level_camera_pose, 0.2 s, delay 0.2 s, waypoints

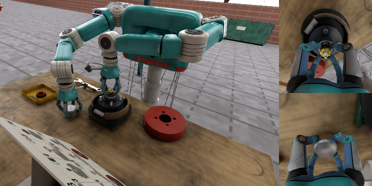R -289 461 535, 0 100 0, 5 0 -100, 47, tips 0 -30 122, 30 0 122, 0 31 122, -30 0 122. L -98 337 547, 0 100 0, -85 0 53, 37, tips 0 26 122, 25 0 123, 0 -25 123, -25 0 123. Base. Camera 488, 5 53 85, 100 -9 0
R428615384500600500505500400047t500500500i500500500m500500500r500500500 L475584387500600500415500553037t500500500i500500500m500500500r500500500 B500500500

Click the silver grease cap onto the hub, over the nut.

R428614384500600500505500400033t500525488i465500480m500464480r535500480 L475583387500600500415500553046t500506501i507500501m500493500r493500501 B499500500
